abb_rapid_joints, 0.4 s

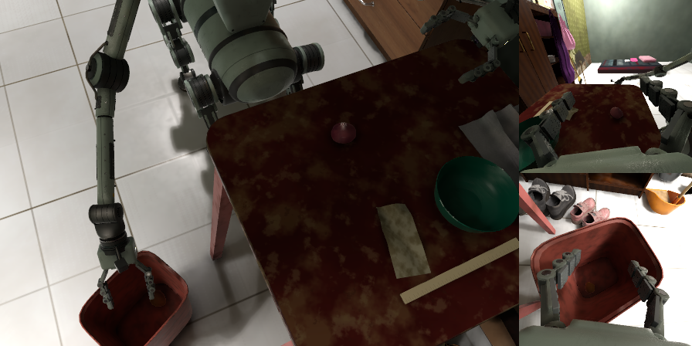R joints 30 37 -17 40 -125 30 -17, 692 -564 337, 66 -11 -74, -17 -99 0, 90. L joints 44 39 -9 79 -57 86 -49, 614 205 840, 13 -99 -7, -98 -14 16, 116. Torso joints 121. Camera 1017 -394 1489, -41 21 -89, 40 92 4
T_ROB_R: MoveAbsJ [29.6,36.9,-16.9,40.4,-125.3,30.2,-17.3], vmax, fine, tool0;
T_ROB_R: g_MoveTo 90.4;
T_ROB_L: MoveAbsJ [44.3,39.2,-8.6,79.3,-57.2,86.0,-49.5], vmax, fine, tool0;
T_ROB_L: g_MoveTo 116.0;
Set_torso [121.0];

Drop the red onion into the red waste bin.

T_ROB_R: MoveAbsJ [26.3,38.6,-15.4,48.5,-129.3,34.3,-11.7], vmax, fine, tool0;
T_ROB_L: MoveAbsJ [44.4,39.2,-8.7,79.3,-57.2,86.0,-49.4], vmax, fine, tool0;
Set_torso [120.1];
